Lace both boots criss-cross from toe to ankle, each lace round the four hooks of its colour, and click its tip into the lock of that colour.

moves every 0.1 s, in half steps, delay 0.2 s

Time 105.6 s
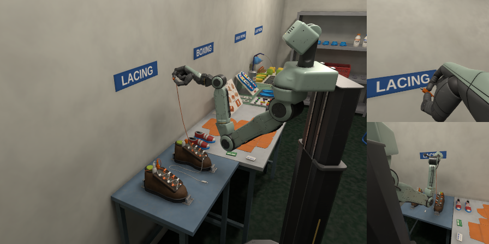C525 R487608610409541499473441577000t523543629i525567630m508554575r486552567e567687571

R591490553495516506500
R591496553495516503500t501507497i502491494
R591500553495516503500t500506498i501492495
R591506553493516505500t500507497i501491494
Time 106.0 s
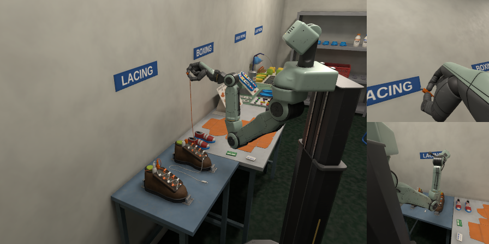C525 R507605622407536509486443581000t523543629i525567630m508554575r486552567e579688577

R589512555491516505500t500506498i501492495
R585520557489516504500t500507497i502491494
R580526560487516503500t500506498i501492495
R575536564487516503500
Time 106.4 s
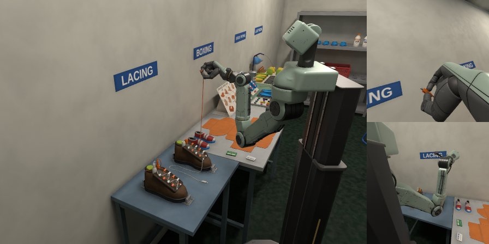C525 R528606635407533518498448585000t523543629i525567630m508554575r486552567e592690579

R569544567486516501500
R561550568483514502500
R554556570480514502500i502492495
R547562572480514502500
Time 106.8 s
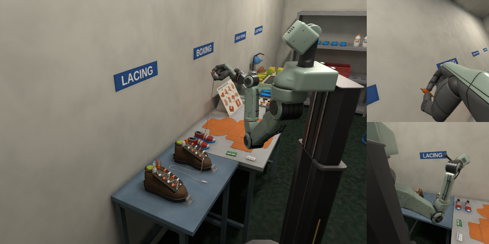C525 R545615649409534525509457590000t523543629i525567630m508554575r486552567e601693578

R539564573480512502500t500507497i502491494m500500501
R529568575480510502500t501509496i502490493
R520572576479510504500t501510495i502488492
R509574574479510504500t501512495i503487492
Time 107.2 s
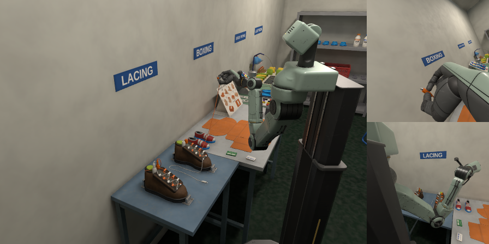C525 R555629666411536527517472594000t523543629i525567630m508554575r486552567e606694577

R499574574479510504500t501513494i503486490
R483574574478508505500i501485490
R470572574478506505500t502513494
R457568571481504505500
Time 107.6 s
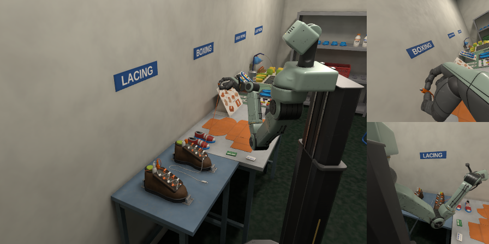C525 R556646682411537526524489596000t522544629i530566630m508554576r486552567e605693578

R448566566482504506500
R440562564483506505500
R434558562485506503500
R431556562486508501500
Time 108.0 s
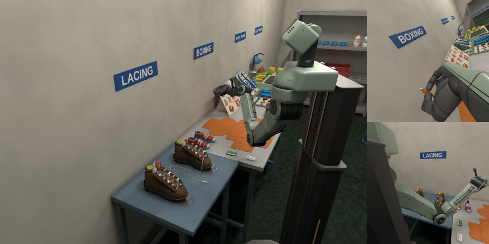C525 R547661698410536523526505596000t522544629i526567631m508554576r486552567e601688584

R429554561487508503500
R426548556489508501500
R427544551490508500500
R422532545496508499500
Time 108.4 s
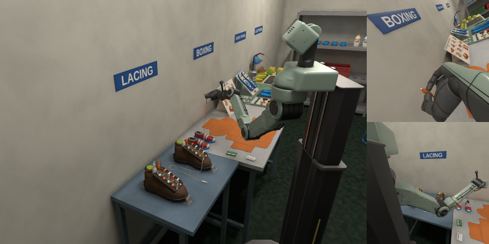C525 R533674712410537522530516594000t522544629i526567631m508554576r486552567e593679591

R413518537500508500500
R429506524500508500500
R464500509
hold
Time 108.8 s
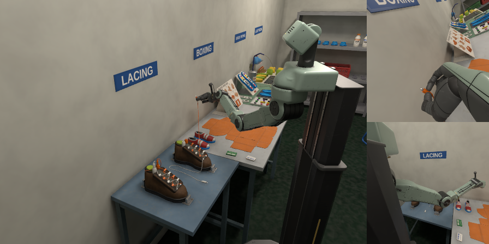C525 R516681722411537525534520592000t522544629i526567631m508554576r486552567e583667597

R498494499t503509497i502488492m500500499
Rt502505499i500493495
hold
Ri498493495
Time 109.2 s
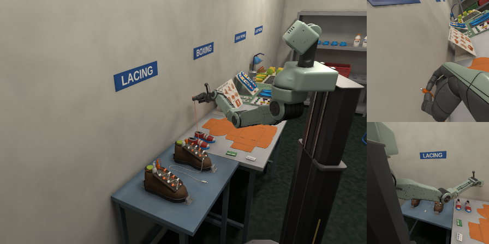C525 R514681723411537527536520591000t523543629i529566631m508554576r486552567e582667597

Rt501506497
R492482491503498503500
R473448473509494505500
R466422454515492507500
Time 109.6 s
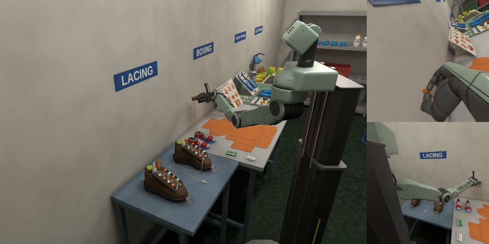C525 R513680723411537527536519591000t523542630i525567631m508554575r486552567e582667596

R476414441516492508500t501507497
R486416435516490508500t501509496i501491494m500500501
R489416431518490507500t501510495i501489493
R489420429518490507500t501512494i502488492
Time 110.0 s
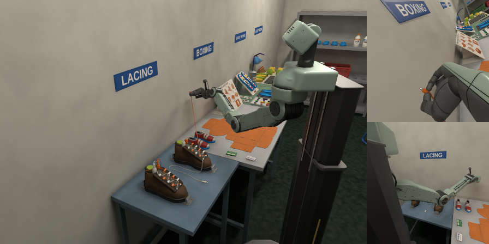C525 R507663712408530526530511595000t523542630i525567630m508554575r486552567e581676590

R484424425519490508500t502513494i503487492
R482428421521492506500t501514494i503486491
R482432415522492505500
R480438411522492505500i501485490
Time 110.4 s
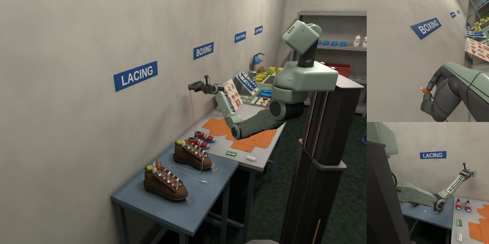C525 R504645696405522524524498597000t524543629i526567631m508554576r486552567e580683583

R478446407521492506500
R479452405522492508500
R480456401522492508500
R484460399522492508500
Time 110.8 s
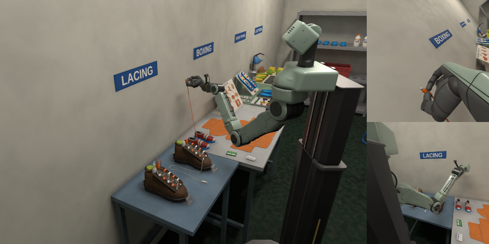C525 R499632676404515522520483596000t523544629i526567631m508554576r486552567e578690575

R488464397522492508500
R492468396522494508500
R496470394521494509500
R499476393519494508500
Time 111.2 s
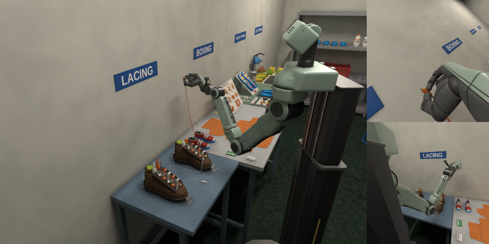C525 R496623654402507520517468593000t523544629i526567631m508554576r486552567e578697564

R501480392519492508500
R501484392520492511500
R502488393520492511500
R503492392518492510500
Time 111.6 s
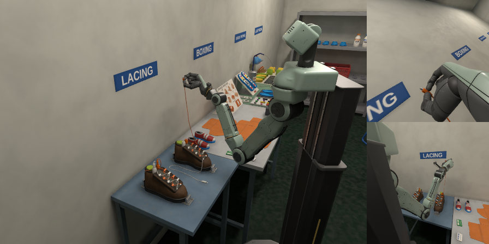C525 R496617630401498517516455588000t523544629i526567631m508554576r486552567e580705551

R505496390516492508500
R503502392515492507500
R501510392516490505500
R501518392515488504500
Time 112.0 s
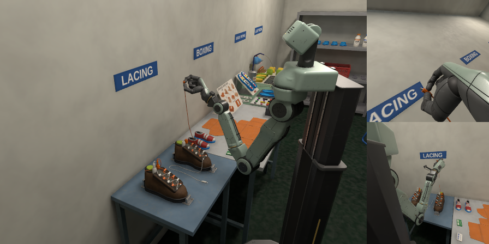C525 R496615605401490511515445582000t523544629i526567631m508554576r486552567e586711537

R498524395512488502500
R492532396511488499500
R487540399510488498500
R482548405508486494500
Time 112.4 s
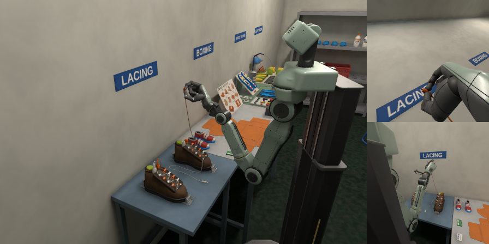C525 R496619582401487503511437577000t523544629i526567631m508554576r486552567e596715524

R475556410507486488500
R469564418505486484500
R464570424504486480500
R457574429503488477500
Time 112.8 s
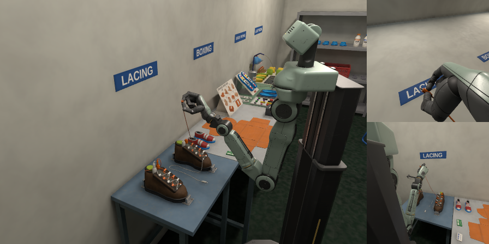C525 R492630561400494494500432574000t523544629i526567631m508554576r486552567e606716516

R451576437505488475500
R442578448505490475500
R435580460504492473500
R429580473504494473500
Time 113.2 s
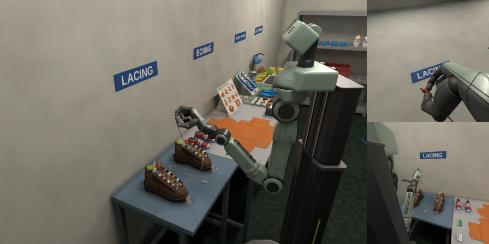C525 R482647546402511486483432571000t523544629i526567631m508554576r486552567e609716514

R423574486504498473500
R418570500503502474500
R414566510503502474500
R413562522502504476500
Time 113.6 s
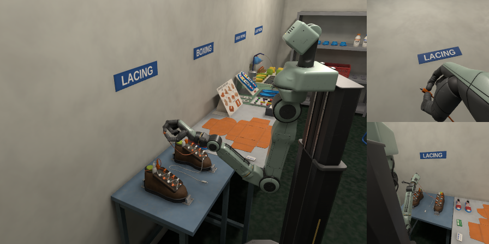C525 R466664541406530484468435569000t523544629i526567631m508554576r486552567e600716516

R409558529501506477500
R407552535501506477500
R409548539501506477500
R410538547498508477500
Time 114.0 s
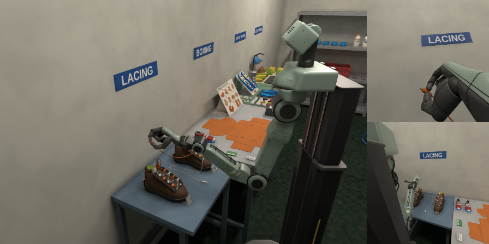C525 R447678546412546488459441569000t523544629i526567631m508554576r486552567e583712520

R412522560496510479500
R432508555497508482500
R466502532t503513494i502485489
hold
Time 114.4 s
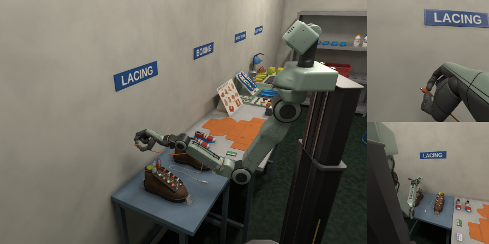C525 R428686557420559491454449573000t523544629i526567631m508554576r486552567e564705525

R502496501500502500500t502512495i502486490m500500499
Rt501507497i502490493
R500500500t500505498i501493495
hold
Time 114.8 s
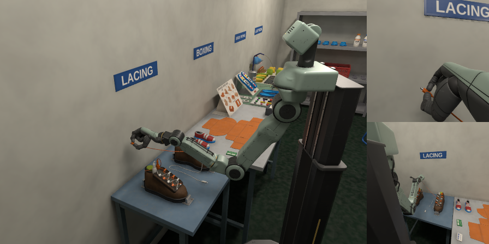C525 R426686560421561491454451574000t524543629i525567631m508554576r486552567e563704526

R502496504
R507466523499504502500
R513434547497510503500
R527418556496510507500
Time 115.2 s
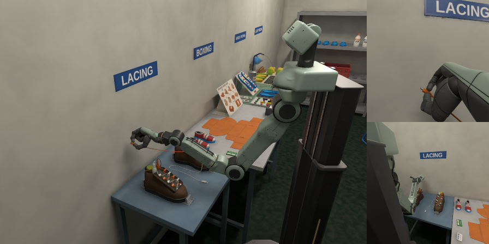C525 R426685560421561492454451574000t524543629i525567630m508554575r486552567e562704527

R542414550497510510500
R550416546498510509500
R552418547498510509500t501507497i502491494
R552424553498510509500t500509496i502490493m500500501
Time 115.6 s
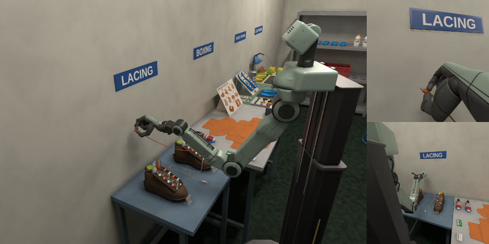C525 R433667572417556497463450578000t524543629i525567630m508554575r486552567e560702531

R554430560496512507500t501510496i503488493
R558436565495512506500t500509497i502490494
R561442568495512506500t501510496i502488493
R565450566495512506500t501506497i500491494m500500499
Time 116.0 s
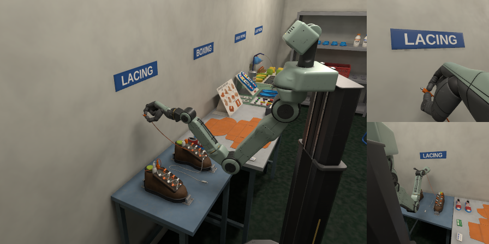C525 R445650584414551502473450582000t523543629i526567631m508554576r486552567e560700537

R568454566495512506500t500505498i501492495
R573458565496514505500
R579462562496514505500
R583468560496514505500t501506498
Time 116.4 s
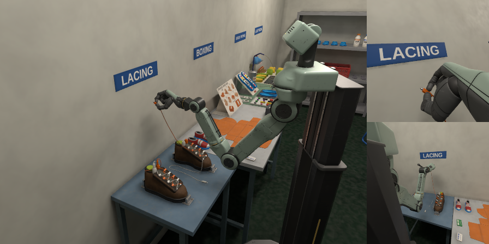C525 R460639600412547508483452586000t523543629i525567631m508554575r486552567e562699545

R584472558495514503500m500500501
R587476558495514503500
R587480558495514503500t500508497i502490494
R587486558495516503500t500507497i502491494
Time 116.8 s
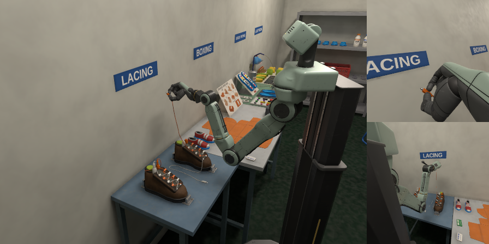C525 R479631613412544516494455589000t524543629i525567631m508554575r486552567e567698552

R588490559494516501500t500508497i502490494
R588498559494516501500t500506497i502492494m500500499
R587502561492516501500t500506498i502492495
R583514563490516500500
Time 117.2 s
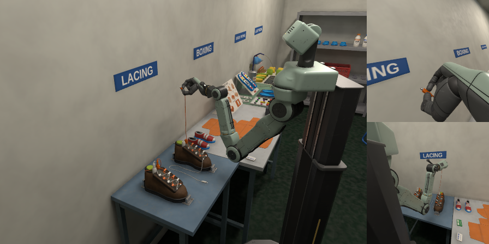C525 R499629626413544524505459591000t523543629i525567631m508554576r486552567e574698559

R579522565488516498500
R575532566488516498500
R571538568487516497500m500500501
R565548569485516496500t500507497i501491494
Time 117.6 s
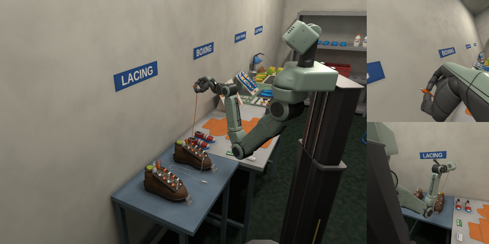C525 R518632641416546531516466593000t523543629i525567631m508554575r486552567e582699564

R560554569483514496500t500509496i501490493
R548564570481512498500t501510495i502488492
R540568571481512498500t501512494i503487492
R530574571480512496500t501514493i503486491
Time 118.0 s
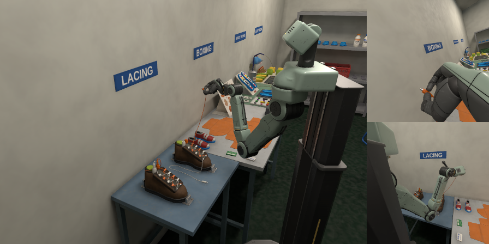C525 R532644656421551533525478594000t523543630i525567630m508554576r486552567e590699567

R520576570478510498500
R503578569478508498500i501485490
R487578572480506499500
R469574570482504500500
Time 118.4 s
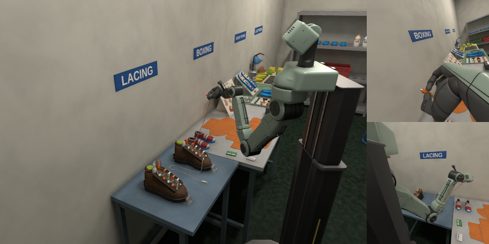C525 R539661672424557530532493595000t523543629i526567631m508554576r486552567e592697571

R453570567483504499500
R437562562486502499500
R426554556490500500500
R416546553494500498500
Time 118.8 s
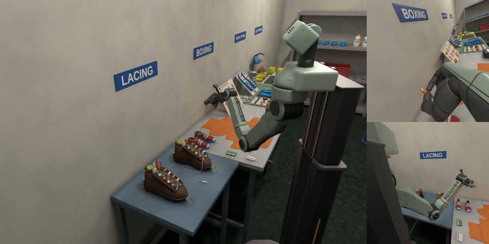C525 R531677687424561523534507594000t523543629i525567631m508554576r486552567e588691577

R410538547498498496500
R400522534502496494500
R399506523509494492500
R431496511
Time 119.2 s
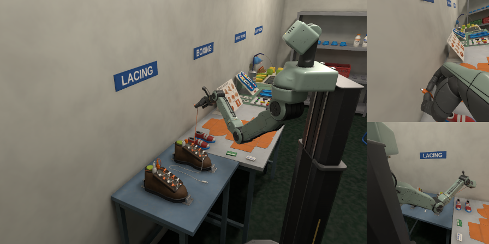C525 R513688699425564518532511594000t523543629i525567631m508554576r486552567e579681585

R473496501504498498500
R494494498t501513494i503487491
Rt500508496i502490493m500500499
Rt500506498i502492495
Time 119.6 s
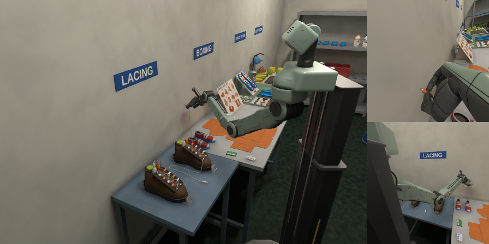C525 R502688701427565518529507595000t523543629i525567631m508554576r486552567e574677586

hold
hold
R498500499t500506497
hold
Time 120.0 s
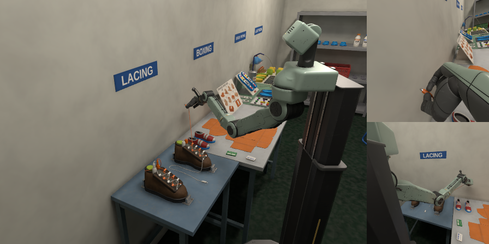C525 R502688701426565518529506595000t523542630i525567631m508554575r486552567e574677586

hold
hold
R481464476511494493500t500508497i501491494m500500501
R465426451520488488500t501512494i502488491r500499501
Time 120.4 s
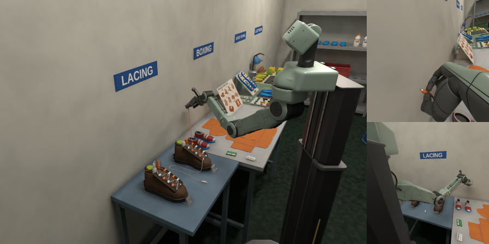C525 R501688701426565518529506595000t523542629i525567631m508554575r486552567e574677586

R468410435523486488500t502517492i503484489
R480412427524486486500t502520490i504482487
R485418423524486486500t503522488i505479485
R486424419527486486500t503525485i505477482r500501499
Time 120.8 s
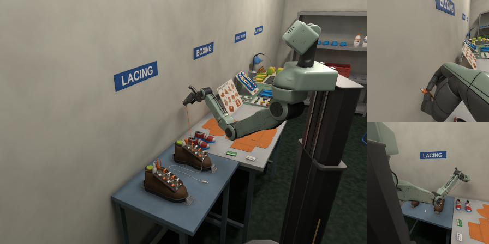C525 R496673690430568522521490597000t523543630i525567630m508554576r486551568e570681581

R484432412528484484500t504527483i506475480
R481438407528484484500t504528481i507474478
R483446404530484483500
R489452400531484484500
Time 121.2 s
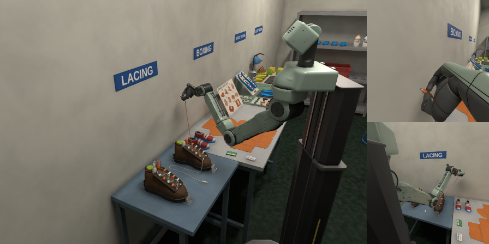C525 R493657672436571530509468594000t523543630i525567630m508554576r486552567e567686573

R494458397531484484500
R498462392530484483500
R497470389528484484500
R496478391528484484500
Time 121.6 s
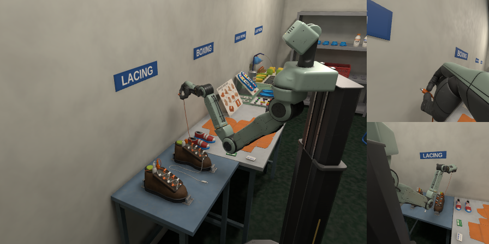C525 R491647651441571540493447584000t523543630i525567630m508554576r486552567e566693562

R484490396526484480500
R468500404525482479500
R447514423523480478500
R428524443523480475500
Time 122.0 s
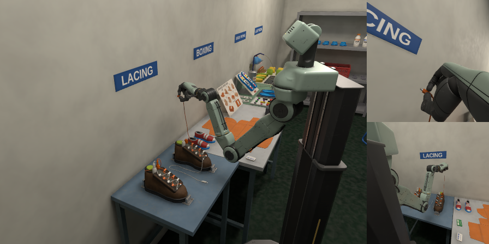C525 R488643628446569548476433570000t523543630i525567630m508554576r486552567e565698550

R417532463522482474500
R412540475522482474500
R420550484522484474500
R431560490522486474500
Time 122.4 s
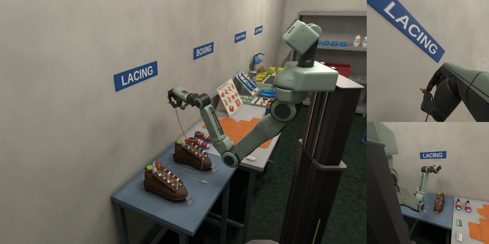C525 R472649617453570553453429553000t523543630i525567630m508554576r486552567e561698545

R448578491520488472500
R465594492520488470500
R478604492520488470500
R488602495518490471500
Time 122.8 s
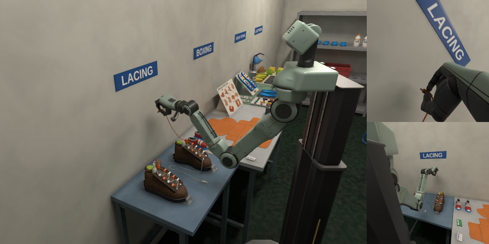C525 R459664615463571560433435536000t523543630i525567630m508554576r486552567e560699541

R504592514521494471500
R521576535524496473500
R537556559526500475500
R548536578526504477500
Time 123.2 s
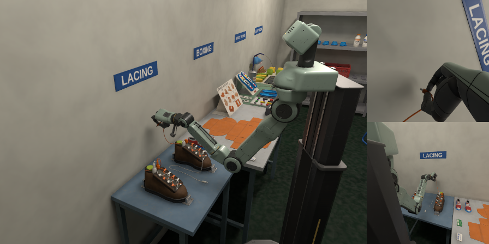C525 R458686617476568569418448522000t523543630i525567630m508554576r486552567e566703538

R558522584525506479500
R565514582525508479500
R572508567528508479500
R576508546531506478500
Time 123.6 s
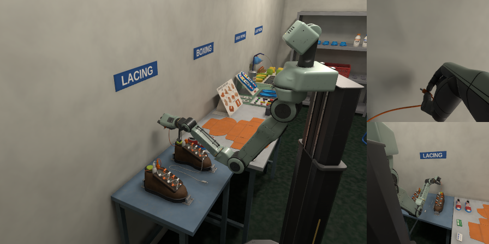C525 R470693634489556582410460516000t523543630i525567630m508554576r486552567e571705541

R578512512531502478500
R574516476529498477500
R564524444529496474500
R551534428526492472500
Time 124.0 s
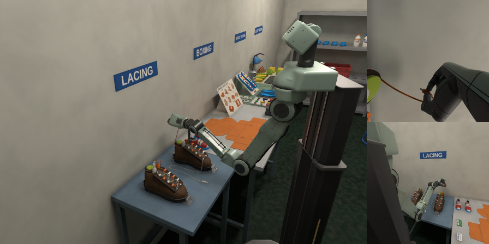C525 R488695641499538593404472510000t523543630i525567630m508554576r486552567e583710536

R539552436520490470500
R527562455514492470500
R513542477508496481500
hold
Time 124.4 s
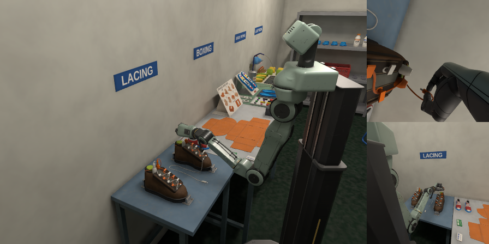C525 R498703628499521598400493500000t523543630i525567630m508554576r486552567e596715524

hold
hold
hold
hold
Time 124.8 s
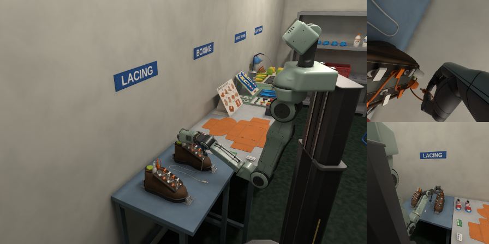C525 R499706626499519598400499499000t523543630i525567630m508554576r486552567e597715523

hold
R503500500
hold
hold
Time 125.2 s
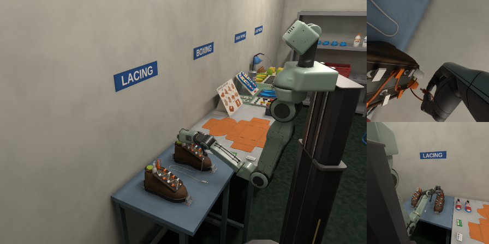C525 R499706626499519598400499499000t523543630i525567630m508554576r486552567e597715523

hold
R500506497497500497500
R498512496495500493500
R500512497
